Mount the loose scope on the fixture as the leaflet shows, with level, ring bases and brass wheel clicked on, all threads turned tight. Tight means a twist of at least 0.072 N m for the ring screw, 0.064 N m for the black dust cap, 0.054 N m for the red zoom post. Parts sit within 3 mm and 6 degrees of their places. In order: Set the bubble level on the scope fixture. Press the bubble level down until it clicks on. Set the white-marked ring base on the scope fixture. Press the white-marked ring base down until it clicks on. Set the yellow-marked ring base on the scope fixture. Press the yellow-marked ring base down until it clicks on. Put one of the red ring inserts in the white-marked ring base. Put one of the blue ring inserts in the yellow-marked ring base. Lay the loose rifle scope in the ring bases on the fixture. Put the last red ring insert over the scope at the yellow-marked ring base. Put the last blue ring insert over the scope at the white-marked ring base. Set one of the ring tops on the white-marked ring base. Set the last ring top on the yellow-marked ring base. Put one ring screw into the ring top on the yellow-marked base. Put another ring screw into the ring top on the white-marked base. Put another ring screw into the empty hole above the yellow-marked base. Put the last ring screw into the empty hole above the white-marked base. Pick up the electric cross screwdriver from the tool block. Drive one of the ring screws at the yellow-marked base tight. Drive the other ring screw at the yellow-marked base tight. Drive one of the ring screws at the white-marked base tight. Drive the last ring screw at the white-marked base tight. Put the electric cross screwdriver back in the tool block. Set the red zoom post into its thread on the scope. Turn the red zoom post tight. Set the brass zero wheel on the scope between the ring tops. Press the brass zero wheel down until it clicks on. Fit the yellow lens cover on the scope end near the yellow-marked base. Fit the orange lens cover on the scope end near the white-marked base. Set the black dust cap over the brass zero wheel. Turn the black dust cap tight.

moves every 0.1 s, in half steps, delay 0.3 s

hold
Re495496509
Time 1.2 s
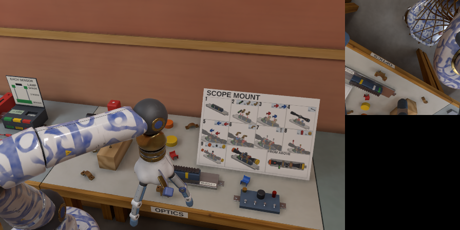C535 R484662390500600500401500512142t500418647i571541647m429541647e414599350

Re490488520
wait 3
B501499499
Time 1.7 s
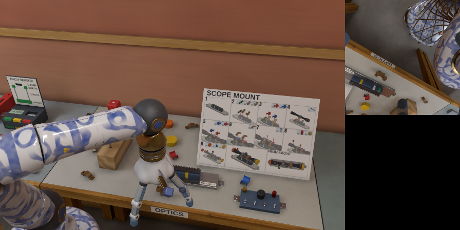C535 R484662390499600500401500513142t500418647i571541647m429541647e413598352

B508495494
B520488486
B531481479
B536478475
B534479476
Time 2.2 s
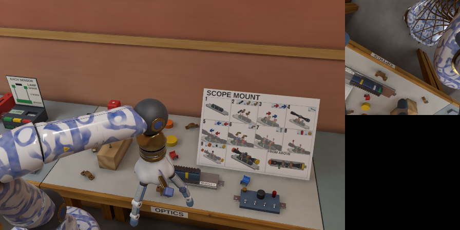C535 R485662390500600500401500513142t500418647i571541647m429541647e413598353

B527483481
B514491490
hold
hold
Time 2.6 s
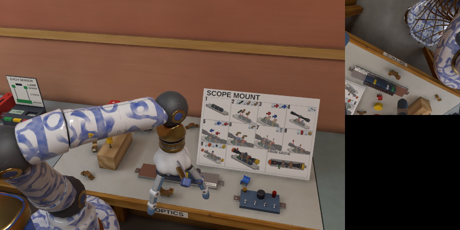C535 R496662398499600500402500520142t500418647i571541647m429541647e422598365

hold
hold
hold
R493504515t500501500i499500500m501500500
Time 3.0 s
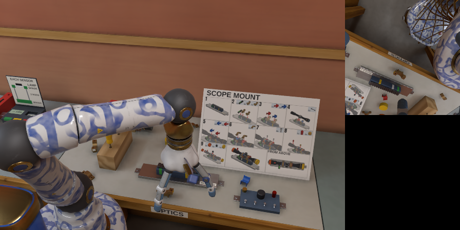C535 R499662399500600500402500521142t500418647i571541647m429541647e424597368

R489508538t500507500i494497500m506497500
R478514571t500512500i490494500m510494500
R467520597502500501500t500511500i491494500m509494500
R460526616t500509499i491495499m509495499
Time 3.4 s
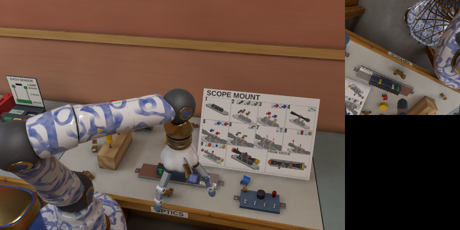C535 R498662401500600500402500521142t500418647i571541647m429541647e424597369

R457528624504500500500t500506500i491495500m509495500
R457530628t500505500i490495500m509495500
R459530629506502501500t500505500i490494500m510494500
R460530630t500507500i490494500m510494500
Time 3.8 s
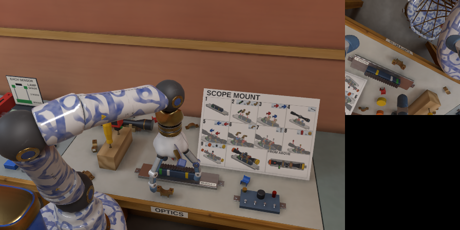C535 R492666419500600500402500521120t500432647i559534647m441534647e426595374

R461528629506500501500t500508500i490494500m510494500
R462530631t500508500i490494500m510494500
R463530630506500501500t500508500i490494500m510494500
R464532632t500508500i490494500m510494500
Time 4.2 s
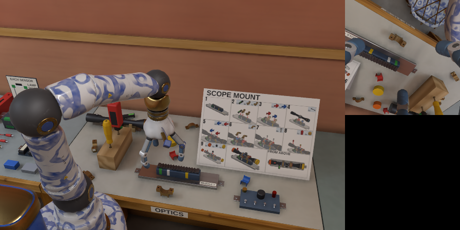C535 R484673446499600501403499522098t500439647i547527647m452527647e430590388

R467532630506502501500t500508500i489494500m511494500
R469532631t500510500i489494500m511494500
R469532631506500501500t500512500i495497500m505497500
R469532631506500501500t500512500i496497500m505497500
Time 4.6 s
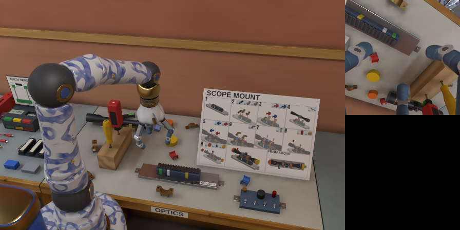C535 R476679473499600503403498522073t500449647i536521647m464521647e431588410

R472532630t500512500
R472534630506502501500t500505498i491495497m509495497
R471534632t500517493i476486488m523486488
R470534629t500501500i499500500m501500500
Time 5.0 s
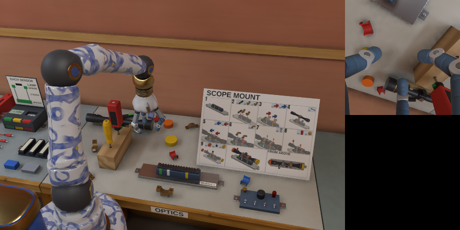C535 R470685497498600505403497523052t500460647i527516647m473516647e429592434

R468536628504500500500t500510498i491495497m508495497e493568596
R463540625t500495504i513508506m487508506e492574589
R457546621504500500500e494580583
R451554615506500501500e495586577
